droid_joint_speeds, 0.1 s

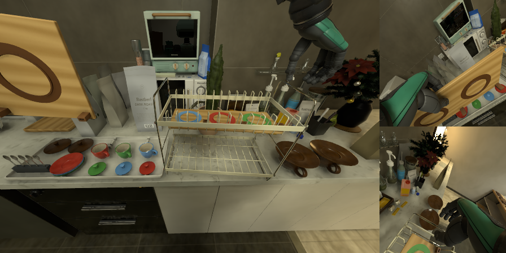R joints 148 36 -125 82 94 -114 122, 515 -313 374, 12 -1 -99, -7 -100 0, 34, tips 15 22 125, 21 71 126, 4 72 125, -13 72 122, -28 74 109. L joints 148 78 -85 99 94 -104 21, 387 400 474, 8 1 -100, -100 0 -8, 2, tips 14 -37 125, 21 -54 125, 5 -54 125, -12 -53 120, -27 -55 108. Torso joints 261. Base. Head 0 30. Camera 138 1 471, 81 0 -59, 0 -100 0

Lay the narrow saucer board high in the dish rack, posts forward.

[-0.10, 0.08, -0.01, 0.15, -0.05, 0.09, 0.14, 0.64, 0.000, 0.000, 0.000, 0.000, 0.000, 0.000, 0.000, 0.000, 0.000, 0.000, 0.000, 0.000, 0.000, 0.000, 0.000, 0.00, 0.00, 0.00, 0.00, 0.00, 0.00, 0.00, 1.00, 0.000, 0.000, 0.000, 0.000, 0.000, 0.000, 0.000, 0.000, 0.000, 0.000, 0.000, 0.000, 0.000, 0.000, 0.000, 0.000, 0.000, 0.000, 0.00, 0.00, 0.00]
